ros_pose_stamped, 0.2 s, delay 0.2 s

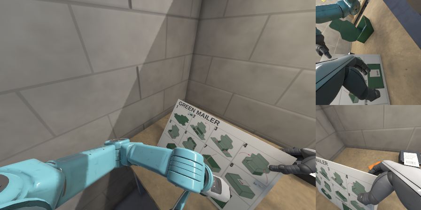R 468 -204 225, -6 75 -66, 89 -26 -38, 50, tips 15 14 124, 21 79 125, 4 79 125. L 357 -45 119, 32 14 -94, -19 98 8, 58, tips 15 -10 125, 21 -83 125, 4 -84 125. Base. Head 26 35. Camera 167 39 552, 74 36 -57, 44 -90 0
right_pose: {position: {x: 0.4683, y: -0.2045, z: 0.2252}, orientation: {x: -0.770, y: -0.486, z: -0.191, w: 0.367}}
right_gripper: {position: 0.0502}
right_thumb: {thumb_x: 0.0151, thumb_y: 0.0137, thumb_z: 0.1242}
right_index: {index_x: 0.0211, index_y: 0.0785, index_z: 0.1248}
right_middle: {middle_x: 0.0039, middle_y: 0.0793, middle_z: 0.1247}
left_pose: {position: {x: 0.3574, y: -0.0453, z: 0.1191}, orientation: {x: -0.089, y: 0.980, z: 0.054, w: 0.170}}
left_gripper: {position: 0.0584}
left_thumb: {thumb_x: 0.0151, thumb_y: -0.0103, thumb_z: 0.1246}
left_index: {index_x: 0.0213, index_y: -0.0835, index_z: 0.1252}
left_middle: {middle_x: 0.0044, middle_y: -0.0840, middle_z: 0.1252}
base: {forward: 0.0000, left: 0.0000, turn_left: 0.000}
head: {pan: 0.452, tilt: 0.605}

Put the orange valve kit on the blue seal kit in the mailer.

right_pose: {position: {x: 0.4774, y: -0.2561, z: 0.2697}, orientation: {x: -0.770, y: -0.486, z: -0.192, w: 0.366}}
right_gripper: {position: 0.0499}
right_thumb: {thumb_x: 0.0149, thumb_y: 0.0135, thumb_z: 0.1241}
right_index: {index_x: 0.0211, index_y: 0.0786, index_z: 0.1248}
right_middle: {middle_x: 0.0039, middle_y: 0.0794, middle_z: 0.1247}
left_gripper: {position: 0.0583}
left_thumb: {thumb_x: 0.0153, thumb_y: -0.0105, thumb_z: 0.1245}
left_index: {index_x: 0.0213, index_y: -0.0834, index_z: 0.1252}
left_middle: {middle_x: 0.0044, middle_y: -0.0836, middle_z: 0.1253}
base: {forward: 0.0000, left: 0.0001, turn_left: 0.000}
